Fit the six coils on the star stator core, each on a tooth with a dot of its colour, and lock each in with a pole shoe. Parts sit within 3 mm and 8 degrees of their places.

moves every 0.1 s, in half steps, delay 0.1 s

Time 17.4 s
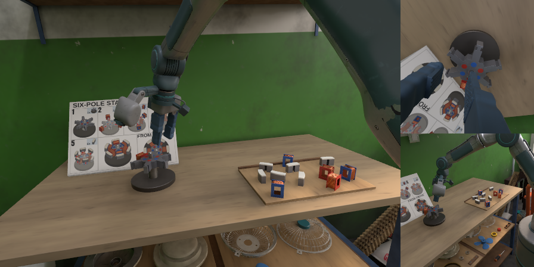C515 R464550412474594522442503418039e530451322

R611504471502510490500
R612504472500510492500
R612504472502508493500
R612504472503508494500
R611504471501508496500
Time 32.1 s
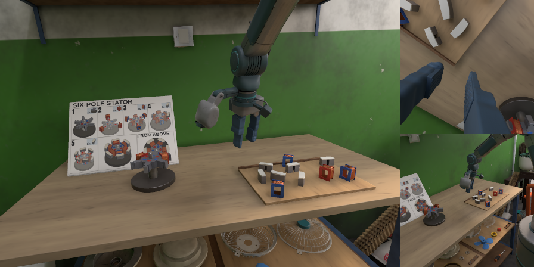C515 R531555408495597525412508453039e552442313

R550500491501534501500
R551500489503536500500
R550500491503536500500
R550500491501536501500
R551500492503536503500
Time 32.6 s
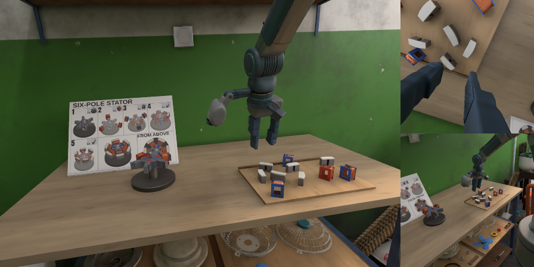C515 R544556406502596527402507484039e555441310

R551500492501536501500
R550500491501536501500
R550500491501536501500
R548500489503534500500
R550500491501534499500
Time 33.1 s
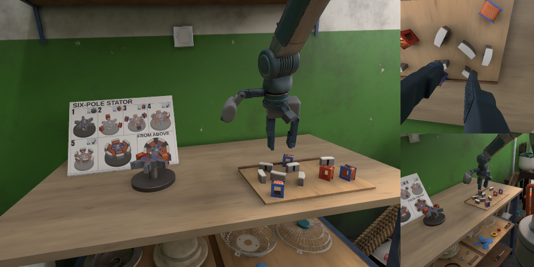C515 R557556404509596526402505518039e557440309

R550502491503536500500
R551502489503536500500
R550500488504536499500
R548500489504536499500
R550502491504534499500
